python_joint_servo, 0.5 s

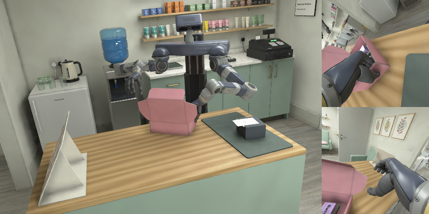R joints 62 90 -77 111 44 -52 81, 582 -189 1097, 50 36 -79, 87 -23 44, 63, tips 15 8 124, 21 85 126, 4 86 125, -12 87 122, -27 88 109. L joints 44 65 -69 86 91 -81 -70, 505 120 905, 23 -4 -97, 18 98 0, 3, tips 15 -37 124, 20 -56 125, 3 -54 125, -12 -52 121, -27 -52 110. Torso joints 528. Base. Camera 1919 463 1555, -87 -34 -35, -33 94 -8
right.servo_j([1.091, 1.571, -1.344, 1.945, 0.774, -0.905, 1.413])
right.gripper.move(0.063)
right.move_thumb(0.015, 0.008, 0.124)
right.move_index(0.021, 0.085, 0.126)
right.move_middle(0.004, 0.086, 0.125)
right.move_ring(-0.012, 0.087, 0.122)
right.move_little(-0.027, 0.088, 0.109)
left.servo_j([0.761, 1.127, -1.198, 1.503, 1.587, -1.410, -1.216])
left.gripper.move(0.003)
left.move_thumb(0.015, -0.037, 0.124)
left.move_index(0.020, -0.056, 0.125)
left.move_middle(0.003, -0.054, 0.125)
left.move_ring(-0.012, -0.052, 0.121)
left.move_little(-0.027, -0.052, 0.110)
torso.move(0.528)
base.move(0.000, 0.000, 0.000)

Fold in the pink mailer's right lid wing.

right.servo_j([1.101, 1.432, -1.374, 1.702, 1.036, -0.731, 1.298])
right.gripper.move(0.062)
right.move_index(0.021, 0.086, 0.126)
right.move_little(-0.027, 0.089, 0.109)
left.servo_j([0.764, 1.122, -1.202, 1.505, 1.582, -1.403, -1.218])
left.gripper.move(0.000)
left.move_thumb(0.019, -0.074, 0.104)
left.move_index(0.020, -0.033, 0.114)
left.move_middle(0.005, -0.044, 0.119)
left.move_ring(-0.011, -0.044, 0.117)
torso.move(0.530)
